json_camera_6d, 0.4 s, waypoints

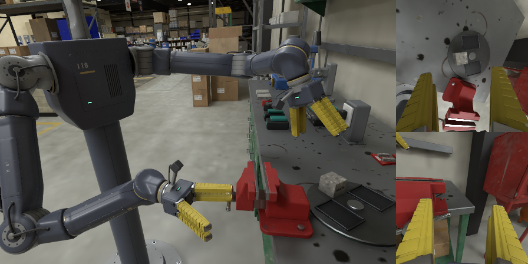R 62 195 545, 87 14 -46, -48 39 -79, 110. L 355 8 656, 39 91 11, 35 -3 -94, 110. Camera 480, -6 -92 -40
{"right": {"position": [0.062, 0.195, 0.545], "rotation": [-0.068, -0.911, -0.408, -0.480, 0.388, -0.787], "gripper": 0.110}, "left": {"position": [0.355, 0.008, 0.656], "rotation": [0.851, -0.406, 0.332, 0.350, -0.032, -0.936], "gripper": 0.110}}

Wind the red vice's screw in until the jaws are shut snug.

{"right": {"position": [0.070, 0.267, 0.593], "rotation": [-0.061, -0.915, -0.398, -0.497, 0.374, -0.783], "gripper": 0.110}, "left": {"position": [0.355, 0.009, 0.655], "rotation": [0.851, -0.406, 0.332, 0.350, -0.031, -0.936], "gripper": 0.110}}
